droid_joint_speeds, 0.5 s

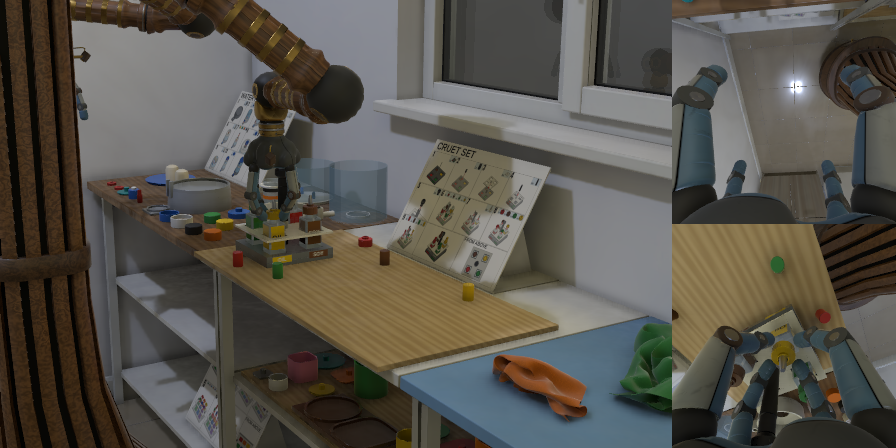R joints 36 53 -111 114 48 -89 -22, 453 -7 136, 0 -1 -100, -29 96 -1, 44, tips 0 -32 179, 32 0 179, 0 32 179, -32 0 179. L joints 20 68 101 130 -66 -96 -20, 111 655 309, 0 0 -100, 66 -75 0, 195, tips 0 110 179, 110 0 179, 0 -110 179, -110 0 179. Torso joints 561. Base. Camera -548 -2062 698, 48 84 -25, 87 -49 0

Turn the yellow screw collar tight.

[0.00, 0.00, 0.00, 0.00, 0.00, 0.00, 0.00, 0.83, 0.000, 0.011, 0.000, -0.009, 0.000, 0.000, 0.000, -0.013, 0.000, 0.011, 0.000, 0.000, 0.00, 0.00, 0.00, 0.00, 0.00, 0.00, 0.00, 0.00, 0.000, 0.000, 0.000, 0.000, 0.000, 0.000, 0.000, 0.000, 0.000, 0.000, 0.000, 0.000, 0.000, 0.000, 0.000, 0.000]
